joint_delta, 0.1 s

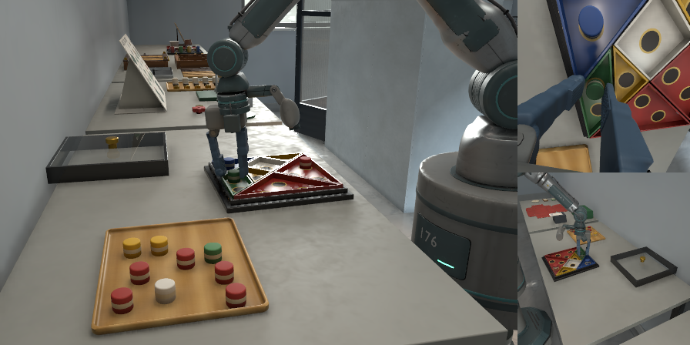R joints 33 36 102 0 48 -92, 478 -288 41, -8 4 -100, -86 50 9, 32. Torso joints 106. Base. Camera 854 653 394, -38 -86 -33, -91 41 0

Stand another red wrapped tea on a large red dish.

R498484499500517502500 B500500500
